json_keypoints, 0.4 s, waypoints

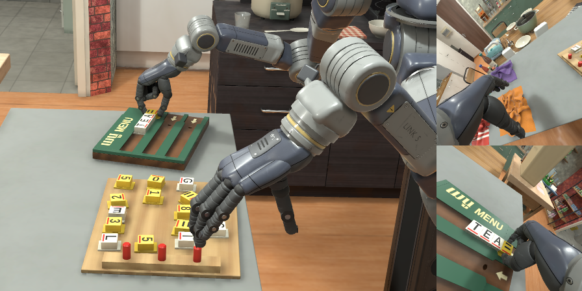R 487 -361 39, 1 0 -100, 94 -33 1, 12, tips 15 29 124, 15 67 125, 7 45 63, -10 42 56, -22 42 52. L 428 549 248, 0 0 -100, -100 0 0, 96, tips 15 12 123, 21 -106 124, 4 -106 125, -13 -107 122, -28 -104 102. Base. Camera 596 1319 716, -15 -90 -41, -99 14 5
{"right": {"points": [486.0, -360.6, 159.1, 472.1, -355.9, 39.0, 501.9, -366.2, 39.3], "thumb": [14.9, 29.0, 123.6], "index": [14.8, 66.7, 124.9], "middle": [6.6, 44.5, 63.0], "ring": [-10.3, 42.0, 56.3], "little": [-21.8, 41.5, 51.6]}, "left": {"points": [428.6, 548.5, 368.4, 370.3, 548.5, 248.6, 486.3, 548.5, 248.3], "thumb": [15.1, 12.0, 123.1], "index": [21.1, -105.7, 124.2], "middle": [4.0, -106.2, 125.3], "ring": [-12.5, -106.9, 121.5], "little": [-28.1, -104.4, 102.2]}, "base": [0.0, 0.0, 0.000]}

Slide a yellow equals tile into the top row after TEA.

{"right": {"points": [488.7, -355.0, 159.6, 473.1, -349.6, 39.4, 506.5, -361.2, 39.8], "thumb": [14.9, 26.1, 124.0], "index": [14.6, 70.5, 125.5], "ring": [-10.0, 41.8, 56.3], "little": [-21.3, 41.0, 51.8]}, "base": [-0.1, -0.1, 0.000]}
